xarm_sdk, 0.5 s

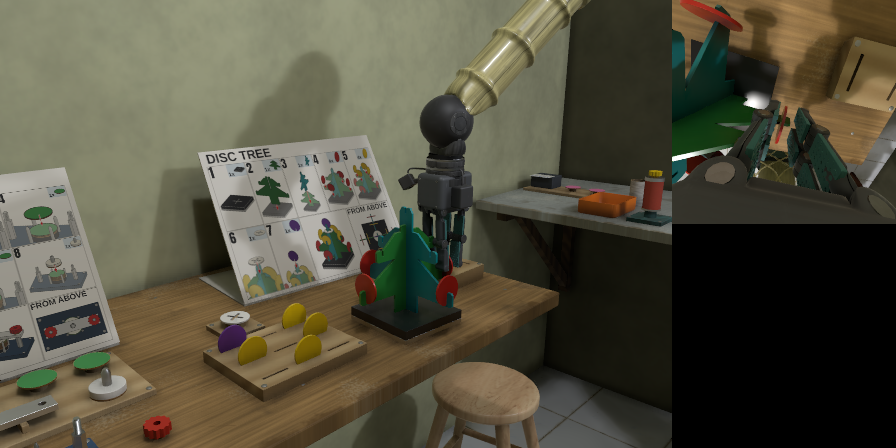R 610 22 96, 0 0 -100, -18 -98 0, 22. Camera 102 863 411, 65 -72 -25, -75 -67 -2
arm.set_servo_cartesian([610.2, 22.4, 95.9, -179.9, 0.3, -10.3])
arm.set_gripper_position(167)

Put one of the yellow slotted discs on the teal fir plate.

arm.set_servo_cartesian([610.9, 25.2, 171.6, -179.8, 0.2, -9.5])
arm.set_gripper_position(163)
